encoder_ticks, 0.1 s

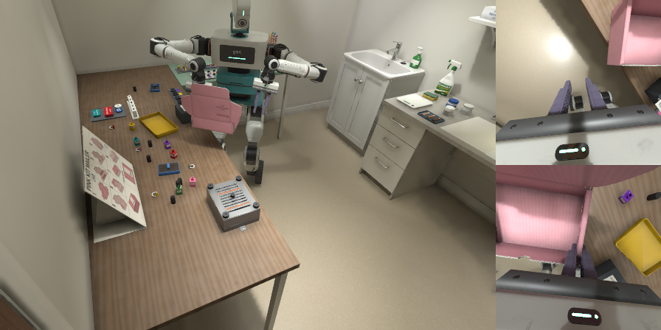R joints 103 34 -99 96 -79 87 -112, 473 -144 163, 0 0 -100, -12 -99 0, 9. L joints 85 48 -70 112 -89 95 -114, 445 169 191, 11 -15 -98, 4 -99 16, 36. Torso joints 308. Base. Camera 1824 233 953, -77 -6 -64, -12 99 5
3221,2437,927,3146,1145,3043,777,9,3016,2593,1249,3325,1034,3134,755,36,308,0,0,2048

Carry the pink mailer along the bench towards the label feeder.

3221,2435,927,3145,1145,3043,778,0,3015,2595,1249,3326,1034,3132,755,36,308,5,0,1994
